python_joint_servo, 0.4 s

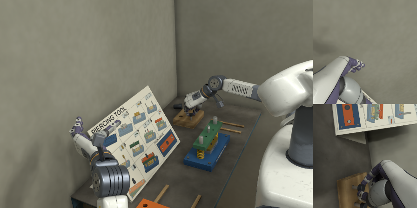R joints 47 77 -43 72 97 -49 -65, 587 -616 892, 30 -35 -89, 76 64 0, 5, tips 15 32 125, 16 61 126, 6 43 71, -9 40 63, -21 40 57. L joints 46 26 -24 120 36 -49 113, 586 46 1196, 28 -95 13, -96 -28 2, 96, tips 15 12 123, 21 -106 124, 4 -106 125, -13 -107 122, -28 -104 102. Torso joints 616. Base. Camera 43 628 1632, 46 -77 -45, -87 -48 -6
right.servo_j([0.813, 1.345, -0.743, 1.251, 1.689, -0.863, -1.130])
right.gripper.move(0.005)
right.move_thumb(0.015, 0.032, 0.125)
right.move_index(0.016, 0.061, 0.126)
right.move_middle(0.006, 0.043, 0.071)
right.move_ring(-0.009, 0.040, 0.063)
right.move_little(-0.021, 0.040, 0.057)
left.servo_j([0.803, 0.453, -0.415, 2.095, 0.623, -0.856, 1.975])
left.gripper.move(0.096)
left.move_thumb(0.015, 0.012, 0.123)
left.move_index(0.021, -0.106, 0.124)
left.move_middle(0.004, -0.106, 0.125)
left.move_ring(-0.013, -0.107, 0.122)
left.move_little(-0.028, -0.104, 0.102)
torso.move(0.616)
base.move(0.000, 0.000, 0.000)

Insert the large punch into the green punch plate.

right.servo_j([0.820, 1.346, -0.741, 1.254, 1.685, -0.872, -1.125])
right.gripper.move(0.000)
right.move_thumb(0.016, 0.042, 0.123)
right.move_index(0.017, 0.052, 0.124)
right.move_middle(0.006, 0.044, 0.066)
right.move_ring(-0.009, 0.040, 0.059)
right.move_little(-0.021, 0.040, 0.054)
